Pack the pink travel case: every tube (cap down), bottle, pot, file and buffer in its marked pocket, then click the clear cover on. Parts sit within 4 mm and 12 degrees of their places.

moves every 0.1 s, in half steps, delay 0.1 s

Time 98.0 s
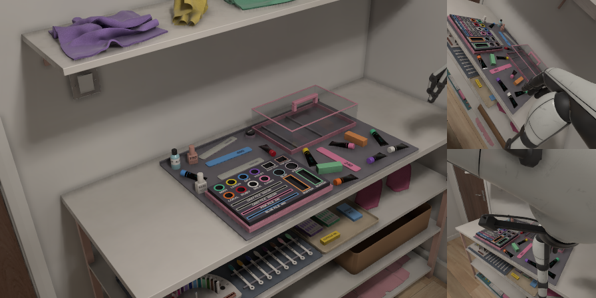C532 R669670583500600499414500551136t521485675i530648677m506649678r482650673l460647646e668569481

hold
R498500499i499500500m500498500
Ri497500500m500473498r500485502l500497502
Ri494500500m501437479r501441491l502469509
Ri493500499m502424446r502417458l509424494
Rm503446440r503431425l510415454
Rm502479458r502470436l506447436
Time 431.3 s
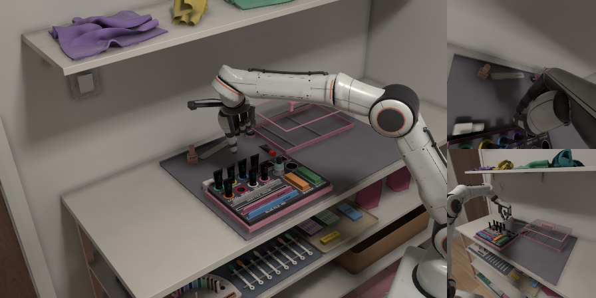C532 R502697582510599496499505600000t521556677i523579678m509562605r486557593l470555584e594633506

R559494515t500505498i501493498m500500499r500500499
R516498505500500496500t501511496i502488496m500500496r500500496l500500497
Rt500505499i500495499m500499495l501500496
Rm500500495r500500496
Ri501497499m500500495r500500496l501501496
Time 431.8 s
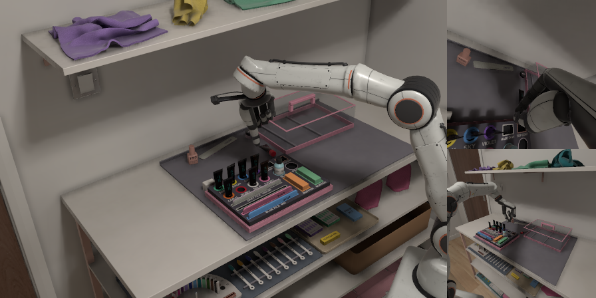C532 R517696587517598494495507600000t521558676i523575679m509562602r486557591l470556582e602628505

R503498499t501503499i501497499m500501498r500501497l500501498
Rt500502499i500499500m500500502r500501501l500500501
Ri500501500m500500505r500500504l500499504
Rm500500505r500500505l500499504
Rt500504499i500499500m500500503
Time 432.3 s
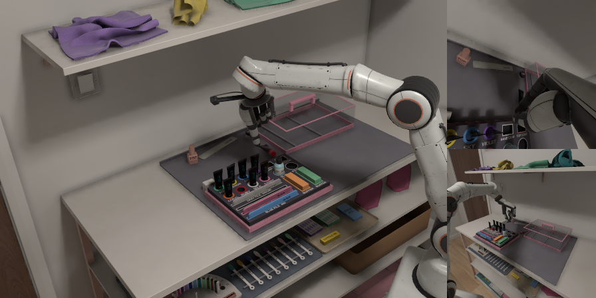C532 R517696587517598495495506600000t521556677i524573678m509562601r486558589l470556581e602629505

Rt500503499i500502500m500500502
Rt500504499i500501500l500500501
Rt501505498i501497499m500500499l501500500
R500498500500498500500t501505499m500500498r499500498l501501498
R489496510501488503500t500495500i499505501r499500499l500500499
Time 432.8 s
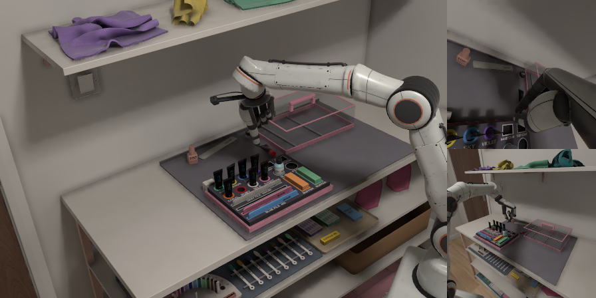C532 R517696587517598495495506600000t521558677i524576679m509562604r486558592l470555584e602629505

R474496519501478503500t500473502i498527502m500500501r500500501l500500501
R464494529501468503500t500463501i497541500m500500503
R454494533501460505500t500464499i499532499r500500502
R453494532500456507500t500479498i499520497l500500501
R456496527500454507500
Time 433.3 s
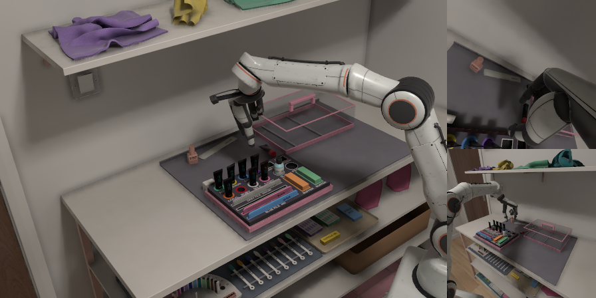C532 R509695593517599498472506596043t521523678i521612680m509562605r486558593l470556584e599630508

R461498518502454508500i500503499
R464498509502456508500
R468498499500456507500
R471502494499456509500t500501500
R475504487498456508500
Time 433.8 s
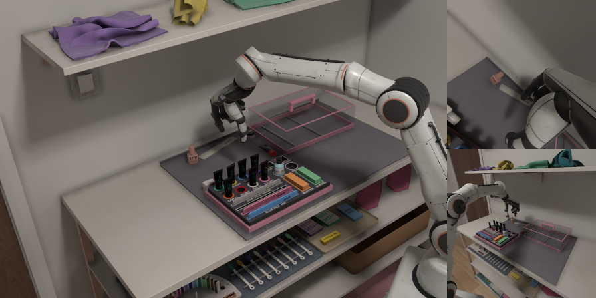C532 R497695597513599504434506575056t521513676i521619678m509562605r486557594l469556585e598632512

R478504478498456508500
R481506470499454506500
R486508466497456505500
R488510462496456507500
R487510459494456506500
